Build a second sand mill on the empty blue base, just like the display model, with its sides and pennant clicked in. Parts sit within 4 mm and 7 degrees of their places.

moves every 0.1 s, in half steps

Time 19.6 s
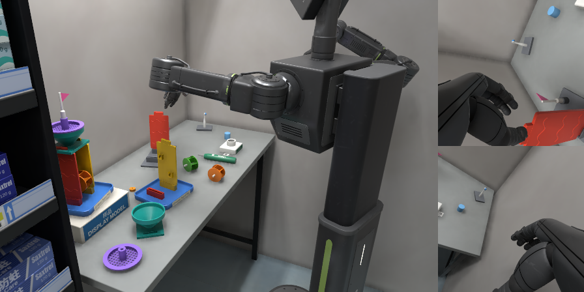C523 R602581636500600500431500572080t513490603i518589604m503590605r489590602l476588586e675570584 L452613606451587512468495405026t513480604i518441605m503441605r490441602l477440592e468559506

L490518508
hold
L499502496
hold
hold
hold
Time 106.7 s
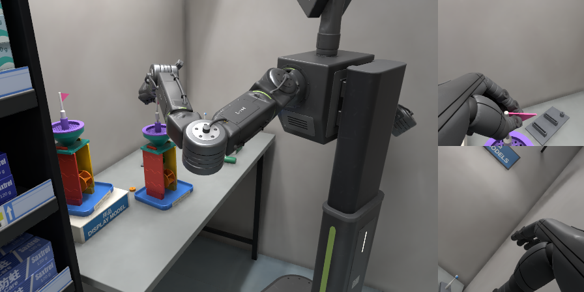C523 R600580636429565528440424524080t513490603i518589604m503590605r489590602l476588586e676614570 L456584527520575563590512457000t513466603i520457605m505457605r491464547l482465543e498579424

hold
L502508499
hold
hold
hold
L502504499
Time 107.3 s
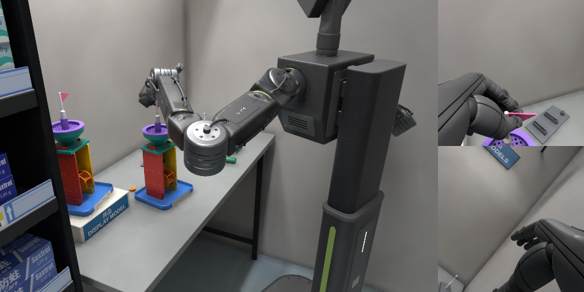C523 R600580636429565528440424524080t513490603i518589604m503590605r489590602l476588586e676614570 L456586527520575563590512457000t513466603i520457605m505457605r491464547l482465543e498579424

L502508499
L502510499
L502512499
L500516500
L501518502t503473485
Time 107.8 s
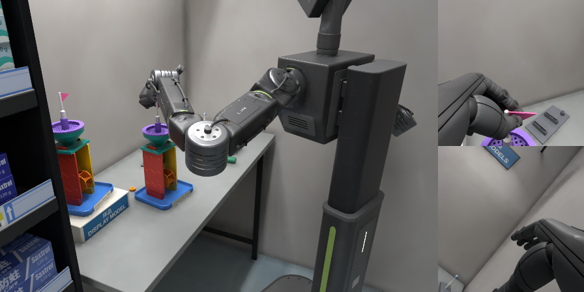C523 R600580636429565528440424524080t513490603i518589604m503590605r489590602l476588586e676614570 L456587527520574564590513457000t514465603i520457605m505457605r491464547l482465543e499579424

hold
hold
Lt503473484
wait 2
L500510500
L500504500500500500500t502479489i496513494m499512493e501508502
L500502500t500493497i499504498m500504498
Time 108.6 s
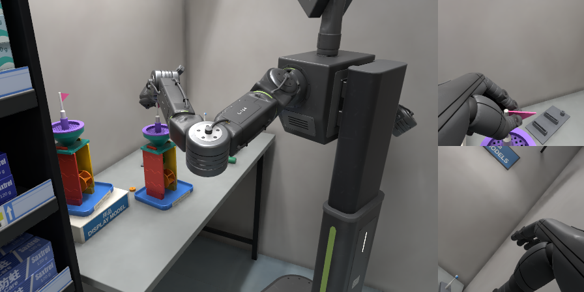C523 R600581636429565528440424524080t513490603i518589604m503590605r489590602l476588586e676614570 L457586527520574564590513457000t514464603i517456605m504456605r491464547l482465543e499579423

Lt500501500i502500500m501500500
Lt501501500i503499500m501499500
Lt500501500i501498500m500499500
L503502501t500502500i500498500m500498500
Lt499506500i500493500m500494500r500501501l500500501
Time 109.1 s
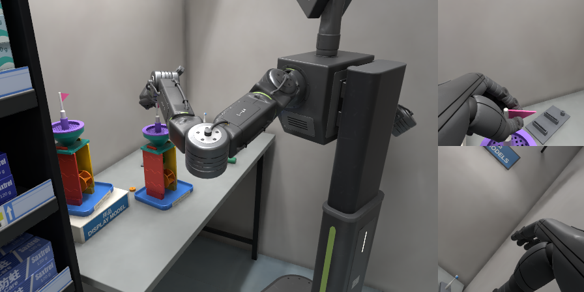C523 R600580636429565528440424524080t513490603i518589604m503590605r489590602l476588586e676614570 L457587527520574564590513457002t514468603i520453606m506453605r491464547l482465543e499580424

Lt499508501m500493500r500502503
Lt499505501m500495500r500501505l500501503
Lt499502501i500499500l501502505
Lr500500502
Lr500500502l500500503
Ll500500501
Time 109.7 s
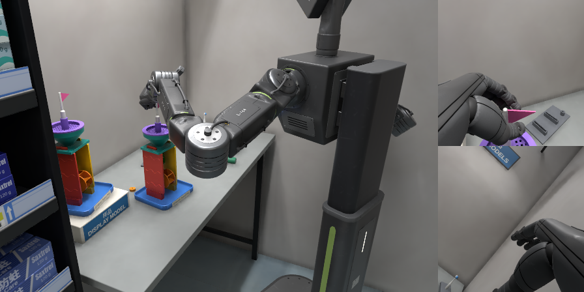C523 R600580636429565528440424524080t513490603i518589604m503590605r489590602l476588586e676614570 L457587527520574564590513457014t513474604i520448606m506447605r491466553l482467548e499580424

Lr500500502l500500501
Lr500500502l500500501
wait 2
L498486488r500500501l501500501
L493472475t500503500i500497500m500497500
L491454458t500509500i500491500m500492500
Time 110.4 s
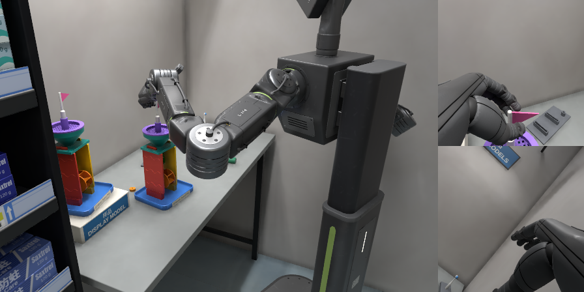C523 R599580636429565528440424524080t513490603i518589604m503590605r489590602l476588586e676614570 L456585525520574564590513457017t513475604i520446606m506445605r491466555l482467550e500580423

L492446441t500514500i500486500m500487500
L501446419t500513500i500488500m500488500e536532487
L511456396e554548485
L525468380
L534478375e587538471
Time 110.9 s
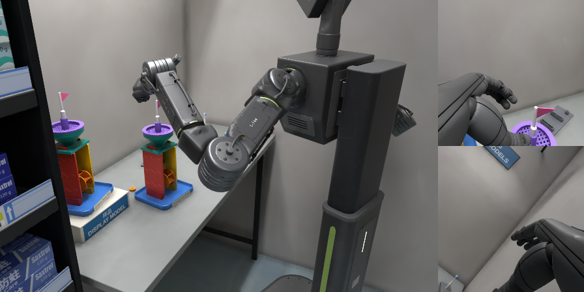C523 R599580636429565528440424524080t513490603i518589604m503590605r489590602l476588586e676614570 L457575507519574564590513458045t513489604i520433606m506432605r491466555l482467550e508587421

L538484376e595510463
L537486385e596488461
L531488404e587472464
L523490428e567472474
L514494457e540478486
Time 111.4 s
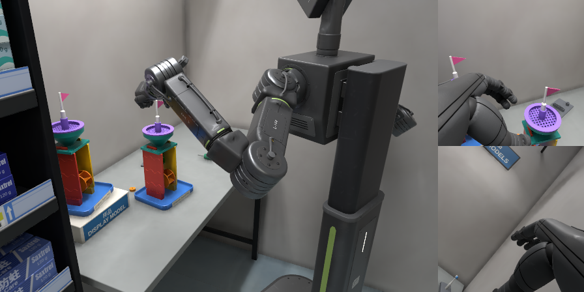C523 R600580636429565528440424524080t513490603i518589604m503590605r489590602l476588586e676614570 L463573487519574564590513458045t513490604i520432606m506432605r491466555l482467550e526586414

L505498479e519488493
hold
hold
hold
hold
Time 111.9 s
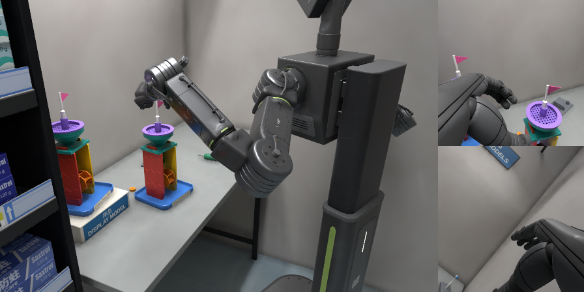C523 R600580636429565528440424524080t513490603i518589604m503590605r489590602l476588586e676614570 L464573485520574564589513457045t513490604i520432606m506432605r491466555l482467550e528585413

hold
hold
hold
hold
hold
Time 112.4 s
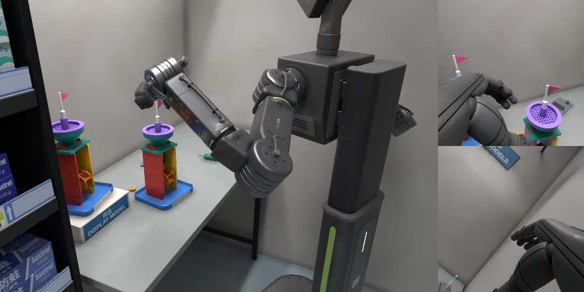C523 R600580636429565528440424524080t513490603i518589604m503590605r489590602l476588586e676614570 L464573485520574564589513457045t513490604i520432606m506432605r491466555l482467550e528585413

done
